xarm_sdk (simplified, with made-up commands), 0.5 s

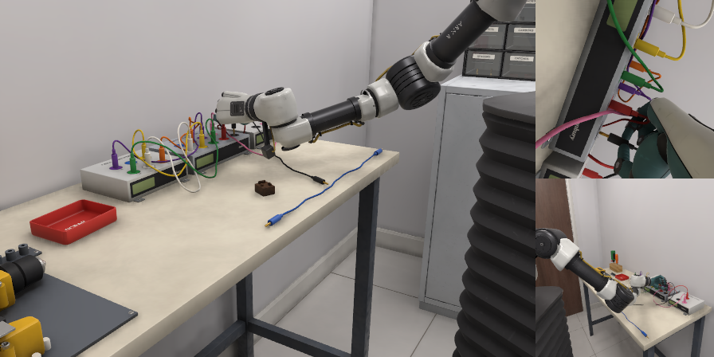R 347 -728 87, -39 -87 -30, 90 -43 5, 1, tips 17 35 107, 19 55 109, 7 46 62, -10 43 56, -22 42 51. Base. Camera 871 495 390, -43 -84 -33, -89 46 -1
arm.set_servo_cartesian([346.5, -727.8, 86.7, 170.3, 72.5, 55.5])
arm.set_gripper_position(5)
arm.move_thumb(16.9, 34.7, 106.7)
arm.move_index(18.6, 55.0, 109.1)
arm.move_middle(6.8, 45.6, 62.0)
arm.move_ring(-10.1, 43.1, 55.7)
arm.move_little(-22.0, 41.7, 50.8)
base.move(0.0, 0.0, 0.0)

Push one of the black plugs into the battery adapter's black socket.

arm.set_servo_cartesian([348.4, -722.0, 80.1, 170.4, 72.3, 55.7])
arm.set_gripper_position(0)
arm.move_thumb(18.9, 48.4, 99.6)
arm.move_index(21.1, 42.0, 100.5)
arm.move_middle(6.8, 45.6, 63.0)
arm.move_ring(-10.6, 42.6, 56.3)
arm.move_little(-21.5, 41.7, 50.7)
base.move(0.2, 0.0, 0.0)
